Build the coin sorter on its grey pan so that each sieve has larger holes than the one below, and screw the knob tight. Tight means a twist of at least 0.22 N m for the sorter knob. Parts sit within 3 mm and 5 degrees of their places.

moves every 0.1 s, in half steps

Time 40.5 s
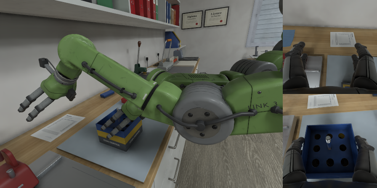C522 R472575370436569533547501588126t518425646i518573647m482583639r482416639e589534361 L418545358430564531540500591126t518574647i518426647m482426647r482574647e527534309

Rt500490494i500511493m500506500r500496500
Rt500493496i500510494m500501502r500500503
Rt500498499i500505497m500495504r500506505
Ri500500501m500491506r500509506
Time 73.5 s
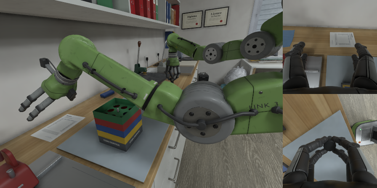C522 R550567487499600501560502420008t519488646i518512646m482513645r482486646e591522422 L418545358430564532541500591126t518574647i518426647m482426647r482574647e528534309

R444458415498468499500t499516493i500474487m500478490r500525489
R440466410498466499500t499515492i500473486m500477488r500526487
R440470410498466499500i500474486e476480454 Le498502500
R442470409498466499500m500477489
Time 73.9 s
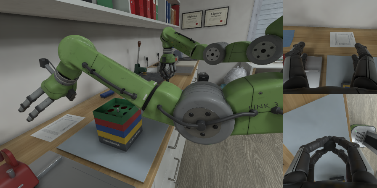C522 R538559469500600501577501437006t519489645i518511646m482513645r482486646e587520412 L418545358430564532541500591126t518574647i518426647m482426647r482574647e528534309

R442470407498466500500
R442472407498466500500
R440470410498466500500
R440470410498466499500
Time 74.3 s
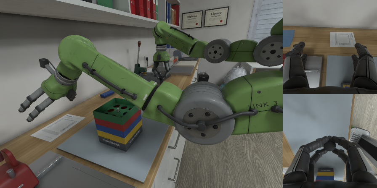C522 R526553449499600501591501458006t519490645i518511646m482513646r482486646e582517403 L418545358430564532541500591126t518574647i518426647m482426647r482574647e528534309

R443472411498466499500
R443470411498466500500t499512495i500477489m500481491r500522490
R443470411498466500500t499510495i500480490m500483492r500520491
R442470409500466500500t499509496i500481491m500484493r500519492
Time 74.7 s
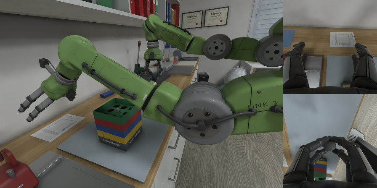C522 R513547431500600500598500481006t519489645i518511646m482513646r482486646e577512395 L418545358430564532541500591126t518574647i518426647m482426647r482574647e528534309

R443472411500466500500
R443474411498466500500
R443478411499466502500
R442484409499466502500t499510495i500480490m500483492r500520491
